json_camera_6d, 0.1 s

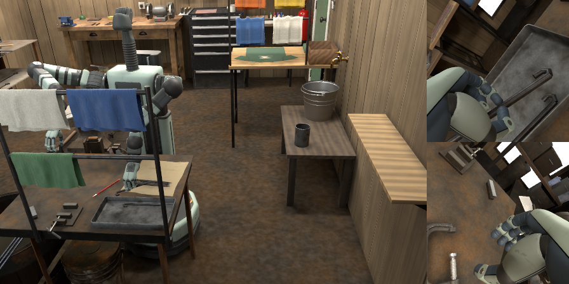R -750 25 1790, 5 87 48, -25 48 -84, 39, tips 12 13 104, 18 65 105, 3 65 105, -11 65 102. L -351 202 1579, 6 88 48, 14 -48 87, 0, tips 15 -30 90, 15 -47 91, 6 -38 54, -8 -35 49. Base. Camera 1724, -4 -88 -47
{"right": {"position": [-0.750, 0.025, 1.790], "rotation": [0.966, 0.083, -0.246, -0.255, 0.477, -0.841], "gripper": 0.039, "thumb": [0.012, 0.013, 0.104], "index": [0.018, 0.065, 0.105], "middle": [0.003, 0.065, 0.105], "ring": [-0.011, 0.065, 0.102]}, "left": {"position": [-0.351, 0.202, 1.579], "rotation": [-0.989, -0.017, 0.148, 0.138, -0.479, 0.867], "gripper": 0.000, "thumb": [0.015, -0.030, 0.090], "index": [0.015, -0.047, 0.091], "middle": [0.006, -0.038, 0.054], "ring": [-0.008, -0.035, 0.049]}, "base": [0.000, 0.000, 0.000]}

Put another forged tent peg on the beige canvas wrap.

{"right": {"position": [-0.750, 0.026, 1.790], "rotation": [0.966, 0.083, -0.246, -0.255, 0.477, -0.841], "gripper": 0.040, "thumb": [0.012, 0.013, 0.104], "index": [0.018, 0.065, 0.105], "middle": [0.003, 0.065, 0.105], "ring": [-0.011, 0.066, 0.102]}, "left": {"position": [-0.347, 0.187, 1.606], "rotation": [-0.983, -0.037, 0.178, 0.174, -0.477, 0.861], "gripper": 0.000, "thumb": [0.015, -0.033, 0.088], "index": [0.016, -0.044, 0.090], "middle": [0.006, -0.037, 0.055], "ring": [-0.008, -0.035, 0.049]}, "base": [0.000, 0.000, 0.000]}
